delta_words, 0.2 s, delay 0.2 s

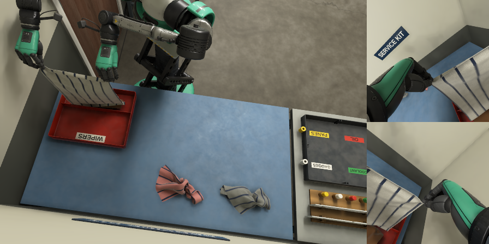R -502 865 556, -3 97 -25, -11 -25 -96, 0, tips 14 47 124, 23 51 126, 4 47 125, -13 47 122, -28 49 109. L -248 874 515, -4 97 -25, 11 25 96, 0, tips 13 -45 124, 20 -51 126, 3 -47 125, -13 -47 122, -27 -49 109. Base. Camera 2083, 6 93 36, 100 -7 0

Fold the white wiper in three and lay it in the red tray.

R left 2 down 8 near 18 tipnear 1t503519492i497486494m501494497r500501500l500500500 L left 2 down 8 near 18 tipnear 1t504481492i499514494m502505497r500500500l500500500 B500500500
